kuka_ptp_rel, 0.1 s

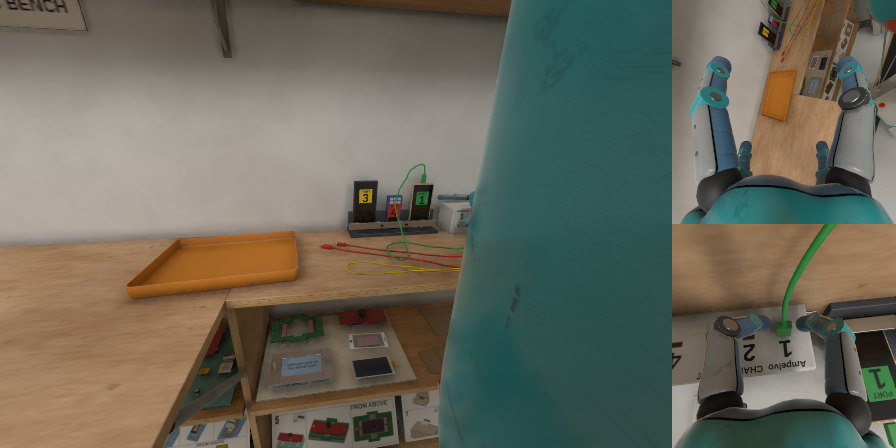R joints -43 58 42 75 76 -44 -41, 147 -857 53, 46 -42 -78, 86 -1 51, 114, tips 0 -28 122, 27 0 123, 0 99 106, -100 0 105. L joints 73 45 -20 122 -77 76 -89, 343 41 443, 6 -83 -55, -100 -2 -9, 126, tips 0 73 123, 73 0 123, 0 -73 123, -73 0 123. Torso joints 466. Base. Head -57 20. Camera 126 -78 281, 51 -79 -34, -84 -54 0

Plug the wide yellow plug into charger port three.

R: GRIP(110.8)
R: SET_thumb({thumb_x 0.0, thumb_y 1.9, thumb_z -1.0})
